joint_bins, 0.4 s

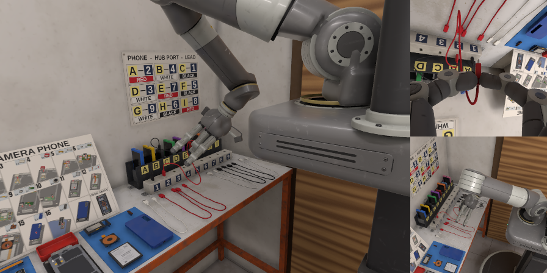R joints -33 61 -57 138 -31 -89 -16, 521 -46 974, 54 30 -78, -36 93 11, 1, tips 0 -14 157, 30 126 155, 0 11 160, -30 126 156. Torso joints 903. Base. Camera -108 535 1267, 68 -68 -27, -72 -70 -4

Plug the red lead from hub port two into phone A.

95 121 112 104 111 178 170 0 128 128 128 128 128 128 128 128 128 128 128 128 128 128 128 128
